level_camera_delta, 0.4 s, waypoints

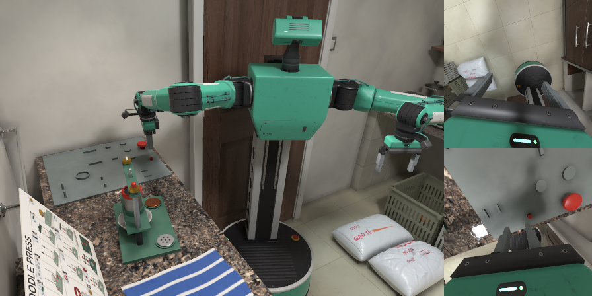R -292 706 1323, 0 100 0, -30 0 95, 34. L 640 625 1045, 0 100 0, -100 0 -7, 110. Base. Camera 814, 2 47 88, 100 -3 0

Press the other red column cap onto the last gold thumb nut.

R495543539501501500500 L500500500500500500500 B500500500
